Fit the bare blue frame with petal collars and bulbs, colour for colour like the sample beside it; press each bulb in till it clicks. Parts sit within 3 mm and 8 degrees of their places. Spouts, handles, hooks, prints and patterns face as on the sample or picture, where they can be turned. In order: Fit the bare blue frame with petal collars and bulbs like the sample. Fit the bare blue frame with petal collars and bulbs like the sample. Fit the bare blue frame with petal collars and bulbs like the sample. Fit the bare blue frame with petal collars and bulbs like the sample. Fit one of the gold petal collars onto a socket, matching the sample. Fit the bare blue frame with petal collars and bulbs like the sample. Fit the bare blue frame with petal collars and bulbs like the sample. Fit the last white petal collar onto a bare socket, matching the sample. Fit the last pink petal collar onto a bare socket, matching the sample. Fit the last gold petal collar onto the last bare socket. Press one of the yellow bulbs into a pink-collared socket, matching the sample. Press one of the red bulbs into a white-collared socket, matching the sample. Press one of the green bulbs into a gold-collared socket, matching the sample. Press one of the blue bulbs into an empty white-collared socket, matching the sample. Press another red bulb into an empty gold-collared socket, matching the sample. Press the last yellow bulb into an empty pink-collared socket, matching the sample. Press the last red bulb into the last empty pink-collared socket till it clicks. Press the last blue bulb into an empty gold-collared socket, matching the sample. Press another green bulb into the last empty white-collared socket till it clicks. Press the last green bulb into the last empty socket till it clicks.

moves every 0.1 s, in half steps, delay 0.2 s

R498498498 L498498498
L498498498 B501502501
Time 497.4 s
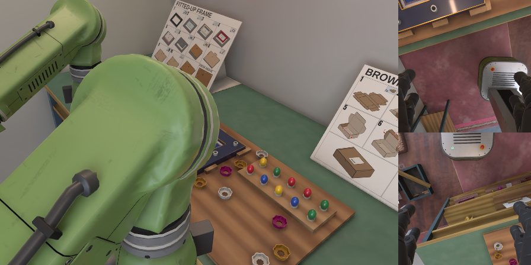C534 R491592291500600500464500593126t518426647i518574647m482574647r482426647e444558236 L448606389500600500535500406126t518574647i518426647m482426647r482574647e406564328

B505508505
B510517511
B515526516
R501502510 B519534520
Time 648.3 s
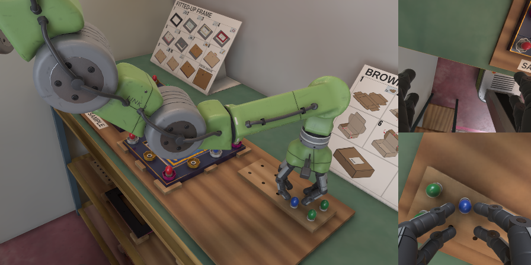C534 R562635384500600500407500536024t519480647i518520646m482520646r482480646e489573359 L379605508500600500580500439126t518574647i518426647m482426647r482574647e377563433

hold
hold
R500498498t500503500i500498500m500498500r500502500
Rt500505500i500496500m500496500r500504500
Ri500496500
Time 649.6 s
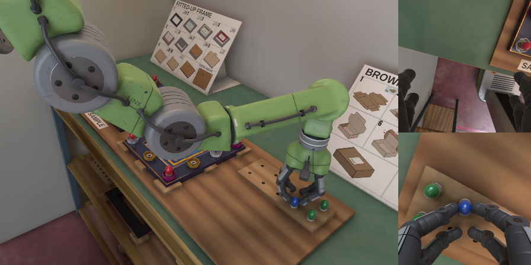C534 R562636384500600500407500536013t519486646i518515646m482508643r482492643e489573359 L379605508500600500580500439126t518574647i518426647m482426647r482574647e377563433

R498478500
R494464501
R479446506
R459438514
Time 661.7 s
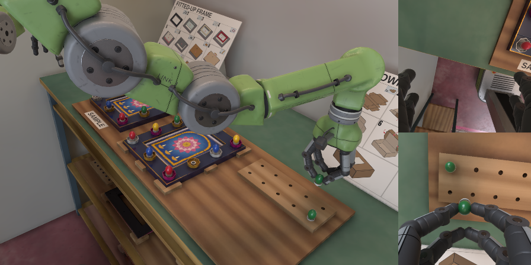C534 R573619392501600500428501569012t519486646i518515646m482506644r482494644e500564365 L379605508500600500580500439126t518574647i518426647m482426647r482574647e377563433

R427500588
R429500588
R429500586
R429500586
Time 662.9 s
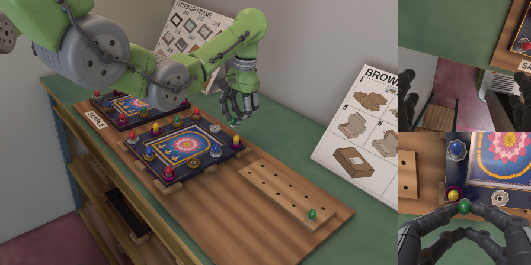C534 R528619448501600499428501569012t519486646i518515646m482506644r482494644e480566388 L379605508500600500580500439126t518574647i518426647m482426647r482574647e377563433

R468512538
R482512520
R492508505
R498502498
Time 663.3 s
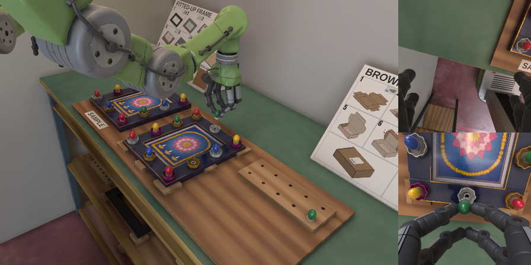C534 R520622457500600499428501569012t519486646i518515646m482506644r482494644e477564393 L379605508500600500580500439126t518574647i518426647m482426647r482574647e377563433

hold
hold
hold
hold
R502498496
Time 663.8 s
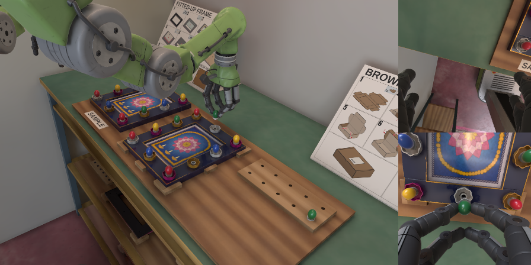C534 R520622458500600500428500569012t519486646i518515646m482506644r482494644e477565393 L379605508500600500580500439126t518574647i518426647m482426647r482574647e377563433

R501498494
hold
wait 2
R502512498
R502526498
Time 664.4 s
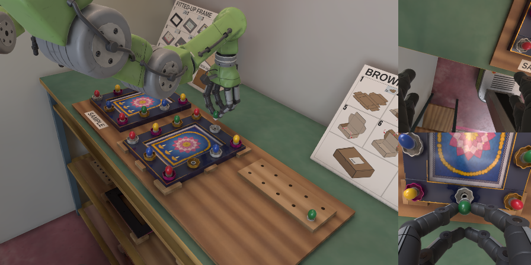C534 R520622457500600500428500569012t519486646i518515646m482506644r482494644e477565393 L379605508500600500580500439126t518574647i518426647m482426647r482574647e377563433

R502532496
R500528496
R500520498
R500516498
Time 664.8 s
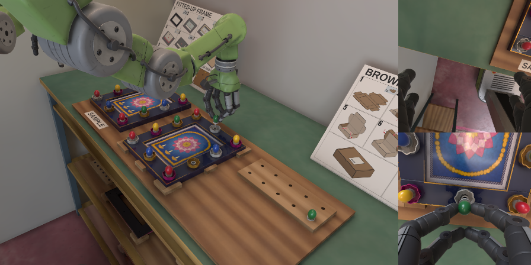C534 R521628457500600500428500569012t519486646i518515646m482506644r482494644e477565393 L379605508500600500580500439126t518574647i518426647m482426647r482574647e377563433

R500510498
R500510496
hold
hold
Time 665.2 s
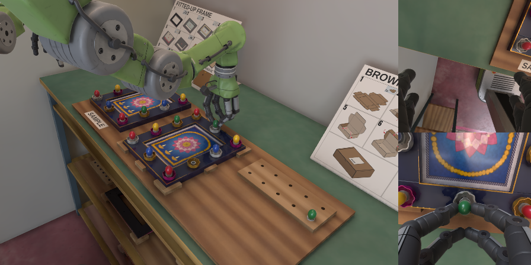C534 R520631457500600500428500569012t519486646i518515646m482506644r482494644e477565393 L379605508500600500580500439126t518574647i518426647m482426647r482574647e377563433

R500508496t500511495i500484494m500490495r500510495
R500514496t500521489i500470485m500477486r500523486
R499520494t500530482i500458473m500466475r500534475
R497528494i500457472m500466475r500534475
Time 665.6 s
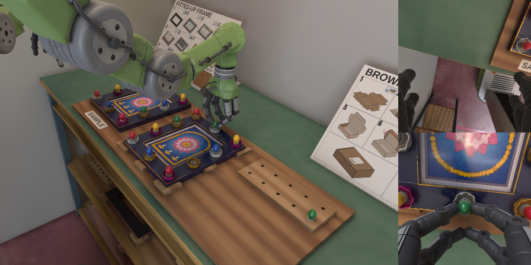C534 R520632457500600500428500569012t519487645i518515646m482506644r482494644e477565393 L379605508500600500580500439126t518574647i518426647m482426647r482574647e377563433

R497532494
R497534494
R497534494
hold
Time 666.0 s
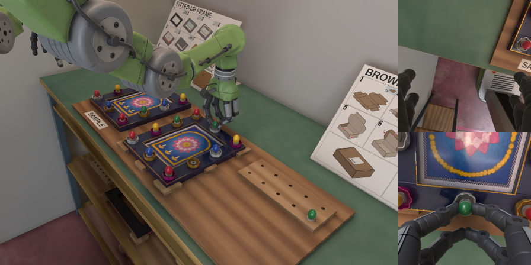C534 R521633457500600500428500569010t519489644i518515645m482505643r482495643e478564394 L379605507500600500580500439126t518574647i518426647m482426647r482574647e377563433

hold
R497524494t500515493i500476489m500481489r500519489
R497514494t500501500i500499500m500499500r500501500
R498506496t500499500i500501500m500501500r500499500
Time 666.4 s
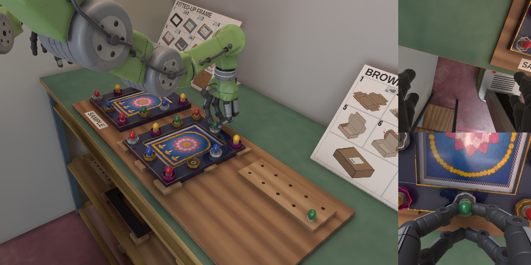C534 R521633457500600500428500569010t519488644i518515645m482505643r482495643e478564394 L379605507500600500580500439126t518574647i518426647m482426647r482574647e377563433

R500500496t500499500i500501500m500501500r500499500
R500494498t500499499i500501500m500501499r500499499
R498490496t500498500i500502501m500502500r500498500
R498480496t500498500i500502500
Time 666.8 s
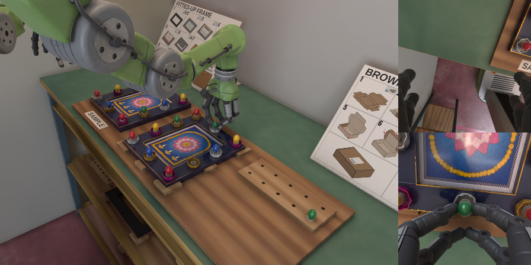C534 R521633457500600499428500569015t519486645i518517645m482507644r482493644e477565393 L379606508500600500580500439126t518574647i518426647m482426647r482574647e377563433

R500472496
R505466489t500498501i500501500m500506501r500493501
R512462479m500509502r500491502
R524472457t499498501i500501501m500509502r500491502
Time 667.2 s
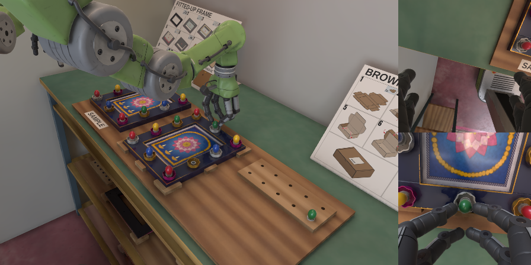C534 R520628457500600500428500569019t519484645i518519645m482509644r482491644e477566393 L379605508500600500580500439126t518574647i518426647m482426647r482574647e377563433

R537482436t499498501m500507502r500494502
R547492416r500496501
R552496408t500498501
R554498406
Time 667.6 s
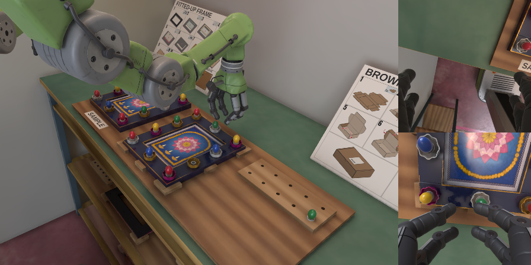C534 R527623447500600500428500569023t518481646i518520646m482518646r482482646e479569385 L379605508500600500580500439126t518574647i518426647m482426647r482574647e377563433

R554498408m500501500
R554500408
R552500408
R552500408
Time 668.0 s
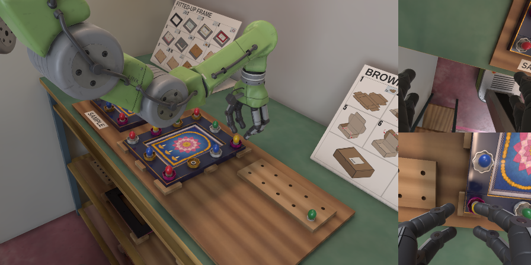C534 R538623428500600500428500569024t518480647i518520646m482520646r482480646e481572375 L379605508500600500580500439126t518574647i518426647m482426647r482574647e377563433

R554498408
R554498408
R552500408
R552498408
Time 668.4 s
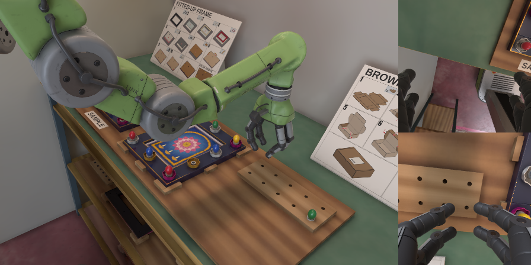C534 R550623408500600500428500569024t518480647i518520646m482520646r482480646e485572368 L379605508500600500580500439126t518574647i518426647m482426647r482574647e377563433

R552498408
R553500410
R549506414
R542512425
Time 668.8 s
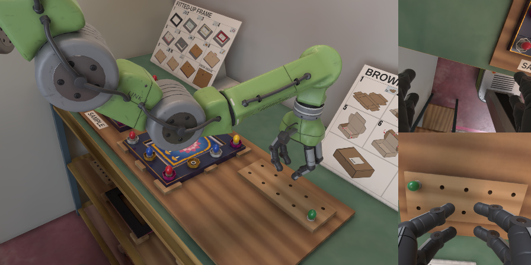C534 R562623389500600500428500569024t518480647i518520646m482520646r482480646e491571361 L379605508500600500580500439126t518574647i518426647m482426647r482574647e377563433

R534516442
R520518464
R508518483
R501512494
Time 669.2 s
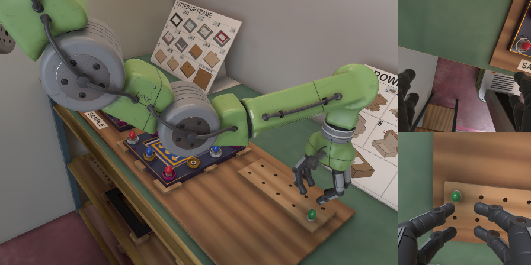C534 R571626374500600500428500569024t518480647i518520646m482520646r482480646e496569356 L379605508500600500580500439126t518574647i518426647m482426647r482574647e377563433

hold
hold
hold
hold
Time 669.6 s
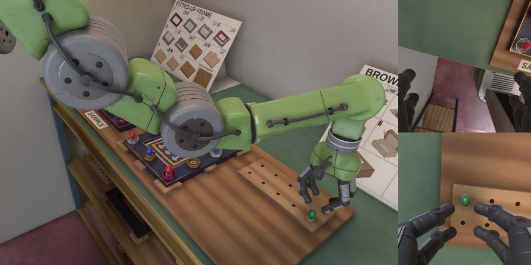C534 R572628373500600500428500569024t518480647i518520646m482520646r482480646e496569356 L379605508500600500580500439126t518574647i518426647m482426647r482574647e377563433

hold
R496498500
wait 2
R498498500
hold
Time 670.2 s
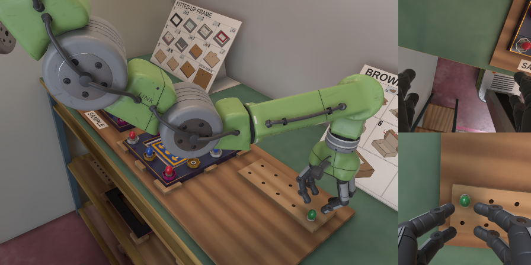C534 R571628373500600500428500569024t518480647i518520646m482520646r482480646e496569356 L379605508500600500580500439126t518574647i518426647m482426647r482574647e377563433

R498500500
R498512498
R498524498
R498530498
R500528500
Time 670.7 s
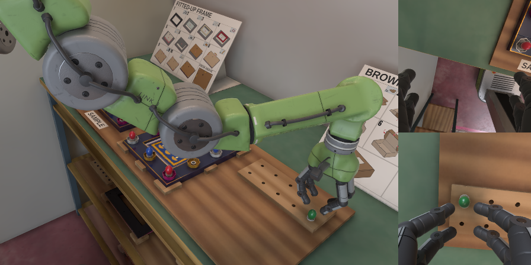C534 R571631373500600500428500569024t518480647i518520646m482520646r482480646e496569356 L379605508500600500580500439126t518574647i518426647m482426647r482574647e377563433

R498518500
R498508500
hold
hold
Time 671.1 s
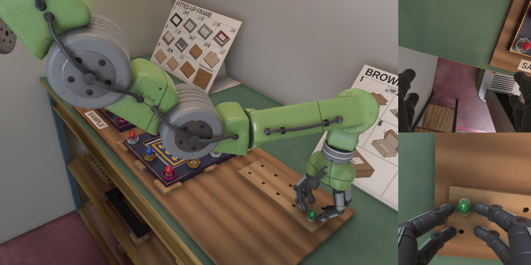C534 R571635374500600500428500569024t518480647i518520646m482520646r482480646e496570356 L379605508500600500580500439126t518574647i518426647m482426647r482574647e377563433

Rt500503500i500498500m500498500r500502500
Rt500505500i500495500m500495500r500504500
Rt500505500
Rt500505500i500495500m500495500r500504500
Rt500501500i500499500m500499500r500500501
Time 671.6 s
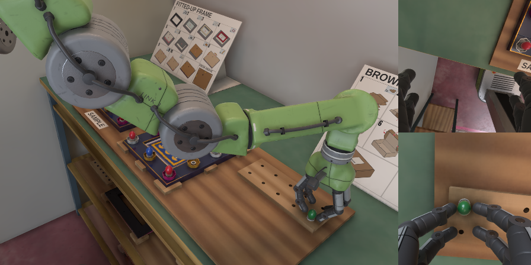C534 R571635374500600500428500569017t518484647i518517646m482517646r482483646e496570356 L379605508500600500580500439126t518574647i518426647m482426647r482574647e377563433

Rt500504498i500494498m500495498r500504498
Rt500507496i500489495m500491496r500509496
Rt500509496i500487494m500489495r500512495
R498498498
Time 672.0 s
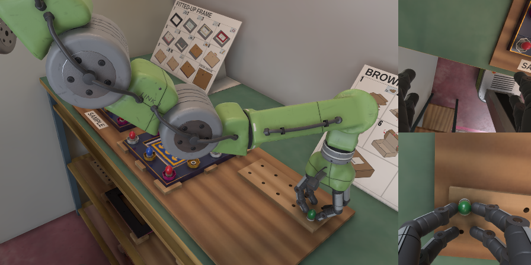C534 R571635374500600500428500569014t518486646i518515646m482511645r482487645e496570356 L379605508500600500580500439126t518574647i518426647m482426647r482574647e377563433

R498494498
R498490498i500488496r500503499
R498476500
R494460503
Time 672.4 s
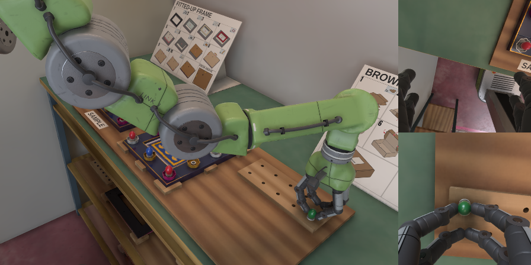C534 R571635374500600500428500569013t518486646i518515646m482506643r482493643e496570356 L379605508500600500580500439126t518574647i518426647m482426647r482574647e377563433

R477444512
R456436525
R430448540
R409468554
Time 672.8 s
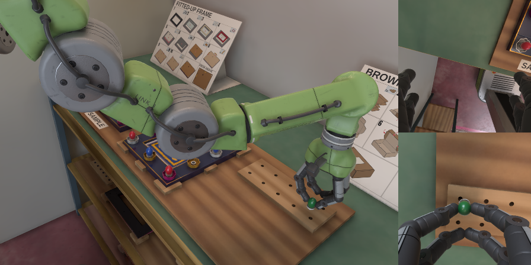C534 R567624376501600500428501569013t518486646i518515646m482506643r482493643e492571357 L380605508500600500580500439126t518574647i518426647m482426647r482574647e377563433

R400488561
R398496563
R398502561
R398502561
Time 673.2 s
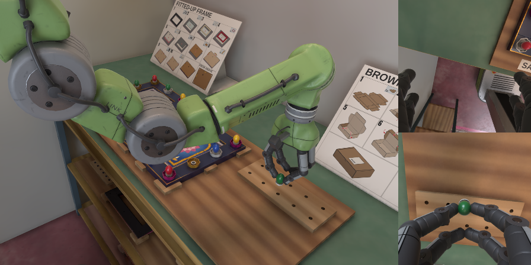C534 R547620388501600500428501569013t518486646i518515646m482506643r482493643e478576359 L379605508500600500580500439126t518574647i518426647m482426647r482574647e377563433

R400502561
R400500559
R398502559
R402502559
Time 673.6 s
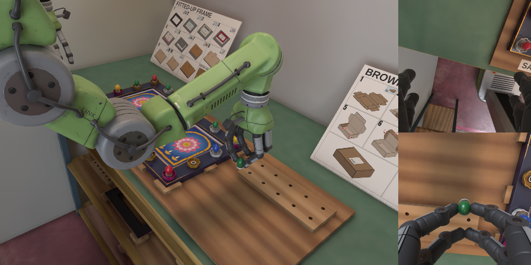C534 R526620401501600500428501569013t518486646i518515646m482506643r482493643e465580359 L379605508500600500580500439126t518574647i518426647m482426647r482574647e377563433

R413504552
R428506542
R449510530
R470510517
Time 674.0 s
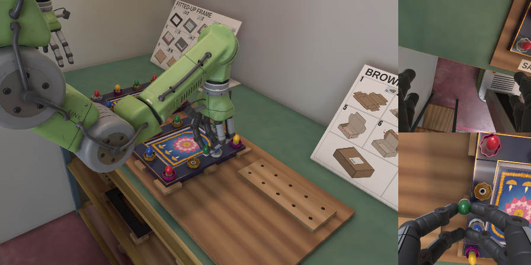C534 R508621412501600499428501569013t518486646i518515646m482506643r482493643e458582359 L379605508500600500580500439126t518574647i518426647m482426647r482574647e377563433

R487506505
hold
hold
hold
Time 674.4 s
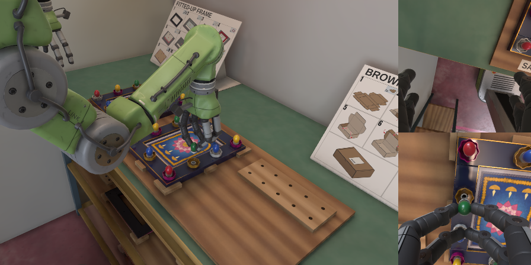C534 R504622415500600500428500569013t518486646i518515646m482506643r482493643e456582359 L379605508500600500580500439126t518574647i518426647m482426647r482574647e377563433

hold
R500500498
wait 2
R500512498
R500526496
R500530496
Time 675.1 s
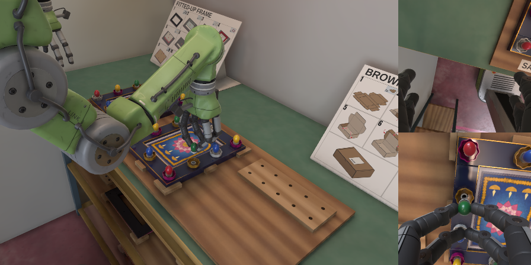C534 R504622415500600500428500569013t518486646i518515646m482506643r482493643e456583358 L379605508500600500580500439126t518574647i518426647m482426647r482574647e377563433

R500528498
R500522498
R500516498
R500512498
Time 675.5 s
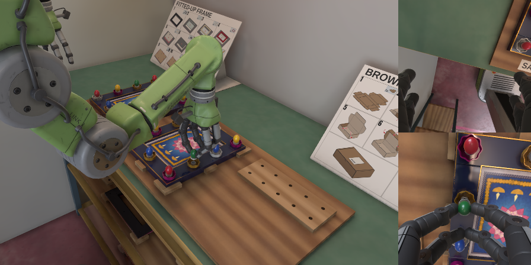C534 R504629415500600500428500569013t518486646i518515646m482506643r482493643e456585358 L379605508500600500580500439126t518574647i518426647m482426647r482574647e377563433

R500510498
R500506498
hold
hold
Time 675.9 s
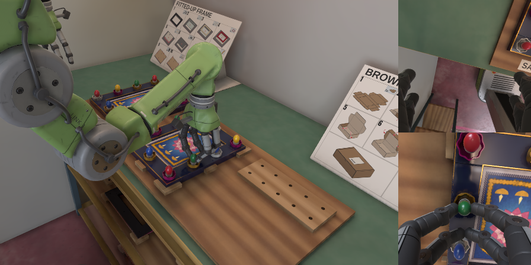C534 R504631415500600500428500569013t518486646i518515646m482506643r482493643e455585357 L379605508500600500580500439126t518574647i518426647m482426647r482574647e377563433

R500506496t500516493i500477489m500486493r500514493
R500510496t500526486i500464478m500473483r500527483
R498516496t500530482i500458471m500468477r500532477
R498522496t500530482i500458472
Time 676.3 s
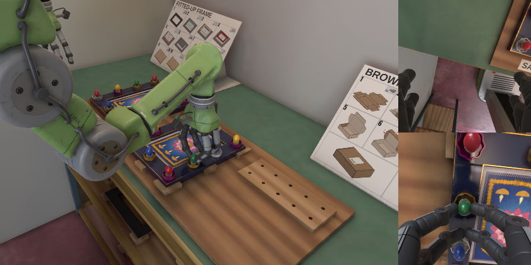C534 R504632415500600500428500569012t518487646i518514645m482505642r482494642e455585357 L379605508500600500580500439126t518574647i518426647m482426647r482574647e377563433

R497526494m500469478
R497528494i500459473
hold
hold
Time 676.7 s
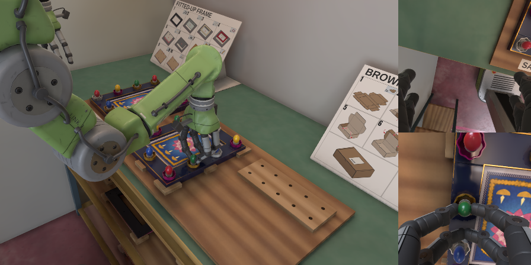C534 R504633415501600500428500569010t519488645i518514644m482504642r482495642e455585357 L379605507500600500580500439126t518574647i518426647m482426647r482574647e377563433

R498518496t500523488i500467482m500476484r500525484
R498510496t500508497i500488496m500491496r500509496
R500504496t500499500i500500501m500500501r500500501
R500500498i500501500m500501500r500499500
